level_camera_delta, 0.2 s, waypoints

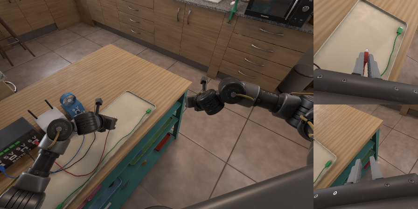R 169 569 511, -13 71 70, 98 0 18, 22. L -217 636 435, 19 77 60, 95 0 -31, 11. Camera 712, 0 77 64, 100 0 0

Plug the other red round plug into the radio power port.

R500500500500500500500 L462497465500487500489
